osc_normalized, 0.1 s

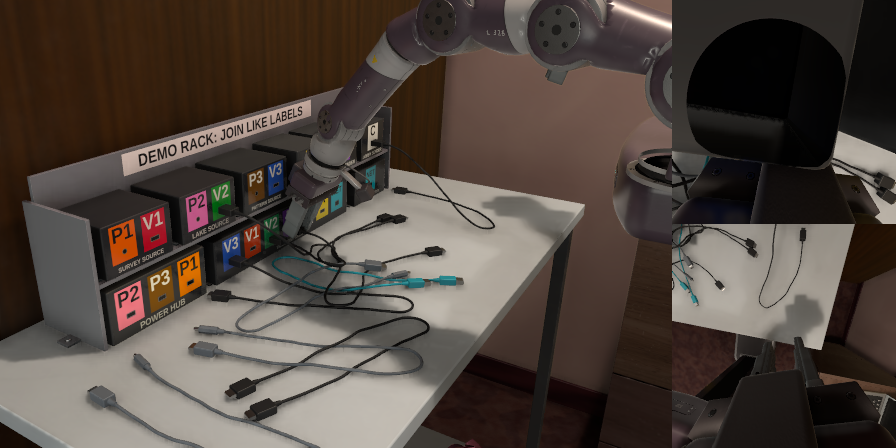R 332 -299 293, 27 11 -96, 35 -94 -1, 29. L 668 79 43, 42 -1 -91, -1 -100 1, 32. Base. Camera 38 977 490, 48 -79 -38, -85 -52 1

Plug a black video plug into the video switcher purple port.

[0.003, 0.001, -0.001, 0.000, 0.000, 0.000, 0.38, -0.005, -0.003, 0.012, 0.000, 0.000, 0.000, 0.32, 0.000, 0.000, 0.000]
